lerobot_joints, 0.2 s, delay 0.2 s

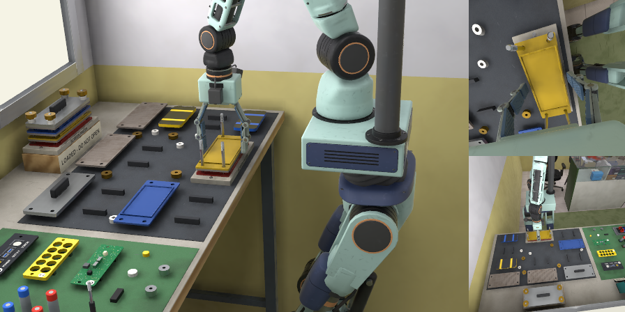R joints -30 20 -33 140 26 25 -117, 335 -7 51, 0 0 -100, -100 -2 0, 96. Torso joints 394. Base. Camera -194 1584 776, 27 -87 -41, -96 -28 -5
{"j1.pos": -29.7, "j2.pos": 20.0, "j3.pos": -33.4, "j4.pos": 140.2, "j5.pos": 26.1, "j6.pos": 25.1, "j7.pos": -117.2, "grip.pos": 69, "t1.pos": 393.6, "forward.pos": 0.0, "left.pos": 0.0, "turn_left.pos": 0.0}

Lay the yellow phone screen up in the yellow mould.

{"j1.pos": -36.4, "j2.pos": 10.4, "j3.pos": -42.7, "j4.pos": 135.5, "j5.pos": 11.5, "j6.pos": 37.2, "j7.pos": -106.2, "grip.pos": 69, "t1.pos": 393.6, "forward.pos": 0.2, "left.pos": -0.1, "turn_left.pos": 0.0}
